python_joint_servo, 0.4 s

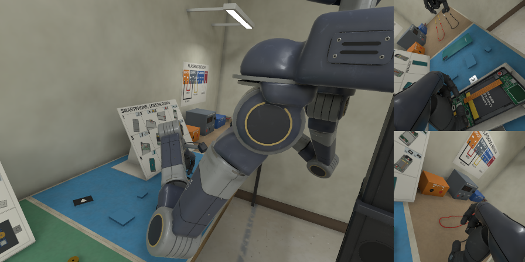R joints 86 34 -82 120 4 -74 41, 482 -359 120, 32 -12 -94, 82 -46 33, 22, tips 17 21 106, 17 72 108, 6 44 75, -10 40 66, -21 39 60. L joints 28 31 -56 98 47 -83 -32, 437 17 35, 1 0 -100, -34 94 0, 9, tips 17 -30 107, 18 -64 108, 6 -43 68, -10 -41 60, -22 -40 55. Torso joints 567. Base. Camera -62 542 434, 64 -72 -28, -73 -68 8
right.servo_j([1.502, 0.600, -1.428, 2.096, 0.069, -1.290, 0.715])
right.gripper.move(0.022)
right.move_thumb(0.017, 0.021, 0.106)
right.move_index(0.017, 0.072, 0.108)
right.move_middle(0.006, 0.044, 0.075)
right.move_ring(-0.010, 0.040, 0.066)
right.move_little(-0.021, 0.039, 0.060)
left.servo_j([0.487, 0.533, -0.970, 1.717, 0.825, -1.442, -0.555])
left.gripper.move(0.009)
left.move_thumb(0.017, -0.030, 0.107)
left.move_index(0.018, -0.064, 0.108)
left.move_middle(0.006, -0.043, 0.068)
left.move_ring(-0.010, -0.041, 0.060)
left.move_little(-0.022, -0.040, 0.055)
torso.move(0.567)
base.move(0.000, 0.000, 0.000)

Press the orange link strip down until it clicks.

left.servo_j([0.488, 0.538, -0.967, 1.718, 0.831, -1.448, -0.554])
left.gripper.move(0.008)
left.move_thumb(0.017, -0.031, 0.106)
left.move_middle(0.006, -0.043, 0.074)
left.move_ring(-0.010, -0.041, 0.063)
left.move_little(-0.022, -0.040, 0.059)
